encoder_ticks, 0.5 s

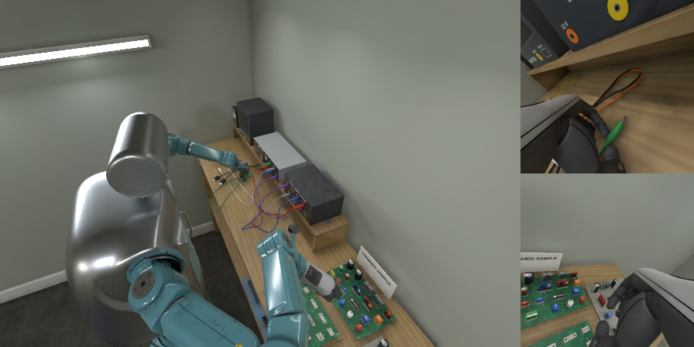R joints 122 63 -116 137 59 -94 133, 436 -300 1022, 17 12 -98, 58 -82 0, 11, tips 17 28 106, 18 66 108, 7 43 74. L joints 50 69 -68 94 31 -61 103, 503 488 815, 13 -9 -99, -56 -83 0, 8, tips 19 -30 106, 19 -61 108, 7 -45 63. Torso joints 306. Base. Camera 165 -598 1743, 28 73 -62, 92 -39 -4
3431,2764,729,3611,2715,975,3556,11,17,28,106,18,66,108,7,43,74,2619,2834,1270,3121,2396,1357,3221,8,19,-30,106,19,-61,108,7,-45,63,306,0,0,2048

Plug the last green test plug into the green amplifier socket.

3431,2763,729,3610,2715,976,3556,12,17,28,106,18,66,108,7,43,73,2458,2908,1325,3136,2179,1655,3554,6,19,-32,106,18,-61,109,7,-45,63,306,0,0,2048
